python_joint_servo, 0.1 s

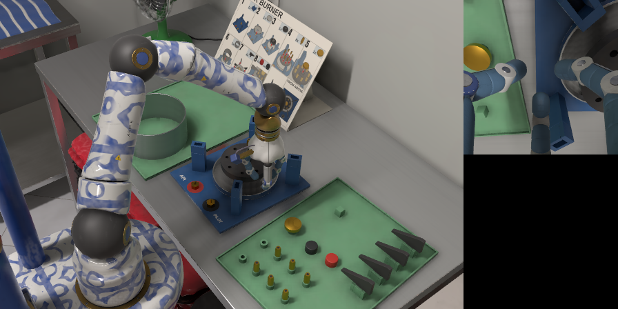R joints -47 40 -54 105 40 56 -84, 511 56 127, 0 1 -100, 51 86 1, 31, tips 0 -23 147, 20 11 146, -20 12 146. Torso joints 582. Base. Camera -149 -734 1175, 42 59 -69, 82 -58 0
arm.servo_j([-0.813, 0.702, -0.943, 1.824, 0.692, 0.980, -1.463])
arm.gripper.move(0.031)
arm.move_thumb(0.000, -0.023, 0.147)
arm.move_index(0.020, 0.011, 0.146)
arm.move_middle(-0.020, 0.012, 0.146)
torso.move(0.582)
base.move(0.000, 0.000, 0.000)

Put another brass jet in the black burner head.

arm.servo_j([-0.757, 0.683, -0.972, 1.928, 0.713, 0.925, -1.508])
arm.move_index(0.021, 0.011, 0.146)
